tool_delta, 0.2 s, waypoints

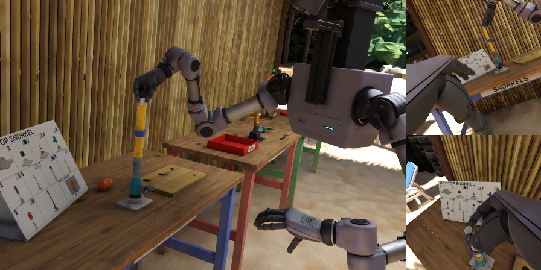R -192 194 1310, 2 75 -66, -98 15 14, 5, tips 14 32 124, 21 57 125, 5 45 62, -12 43 55, -28 40 50. L 252 466 939, -49 75 44, 75 62 -21, 96, tips 15 12 123, 26 -105 124, 5 -106 125, -16 -106 122, -40 -102 103. Base. Camera 587, 2 22 97, 99 -11 0

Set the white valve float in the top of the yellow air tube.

R496501505500500500495t503514496i499485494m500500500r500500500l500500500 L500500500 B500500500
